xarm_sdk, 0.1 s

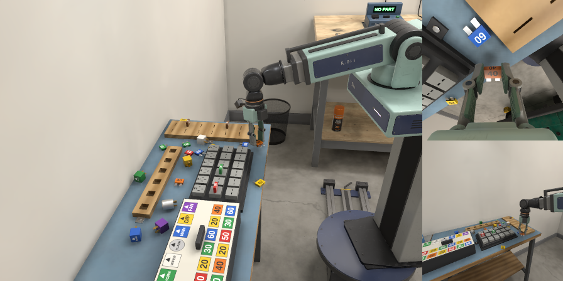R 512 11 862, -5 13 -99, -81 -58 -4, 28. Base. Camera 674 1113 1588, 0 -84 -54, -100 3 -6
arm.set_servo_cartesian([511.6, 10.6, 862.5, -177.9, 8.0, -54.3])
arm.set_gripper_position(246)
base.move(0.0, 0.0, 0.0)

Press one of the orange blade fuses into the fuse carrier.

arm.set_servo_cartesian([530.3, 55.6, 913.2, -174.4, 1.7, -48.7])
arm.set_gripper_position(0)
base.move(0.1, 0.3, 0.0)
